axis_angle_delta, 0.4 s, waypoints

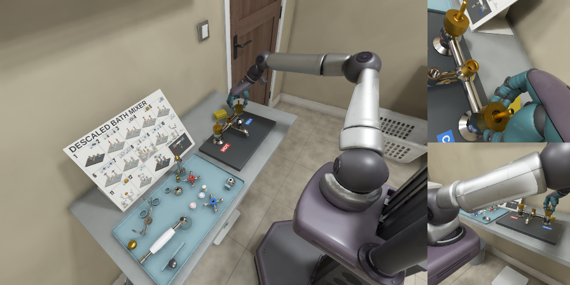R 593 -200 928, -1 -1 -100, 70 71 -2, 34, tips 15 22 124, 24 71 125, 6 71 124, -10 40 61, -21 40 55. Base. Camera 121 470 1504, 50 -50 -71, -76 -64 -9

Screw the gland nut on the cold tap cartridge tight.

position: -0.1 0.1 -0.1; rotation: 0.00 -0.01 -1.00 51.5; gripper: 1.9; thumb: 0.3 2.8 -0.9; index: -0.2 -1.5 -0.4; middle: 0.0 -1.3 -0.4; ring: 0.0 0.1 -0.4; little: 0.0 0.1 -0.3
base: 0.0 0.0 0.0
